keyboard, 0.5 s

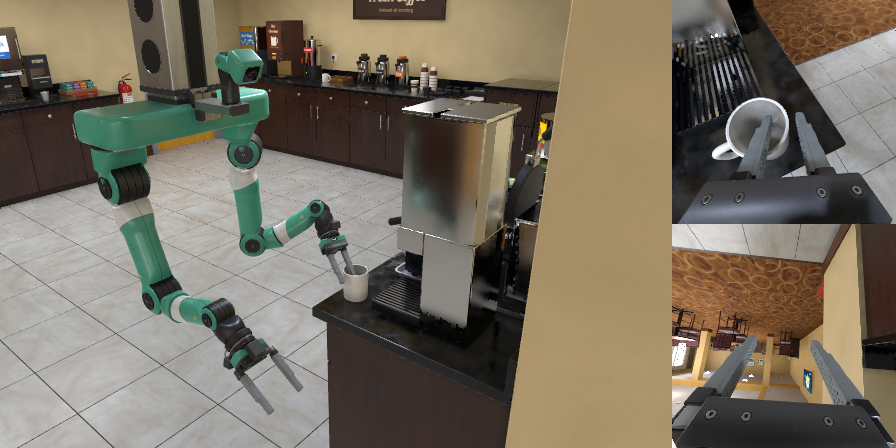R -126 797 913, 65 54 -54, 64 0 77, 80. L 26 783 1424, 37 68 -63, -86 0 -51, 34. Base. Camera 862, 0 39 92, 100 1 0

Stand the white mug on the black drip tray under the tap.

L> f1 x31
